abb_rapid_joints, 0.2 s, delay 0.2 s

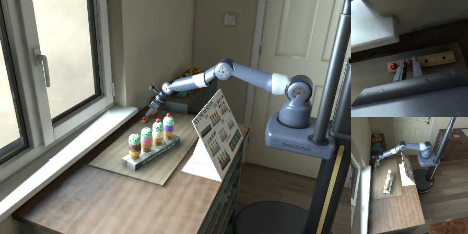R joints -1 88 23 5 35 -7, 856 20 46, 57 5 -82, 9 -100 0, 18. Torso joints 575. Base. Camera 26 1608 900, 34 -83 -44, -92 -39 2
MoveAbsJ [-0.7,87.6,22.9,4.6,34.6,-7.3], vmax, fine, tool0;
g_MoveTo 18.0;
Set_torso [575.4];
Set_base [0.0,0.0,0.0];

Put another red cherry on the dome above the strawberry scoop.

MoveAbsJ [-3.7,76.9,34.4,3.0,33.4,-4.8], vmax, fine, tool0;
g_MoveTo 16.0;
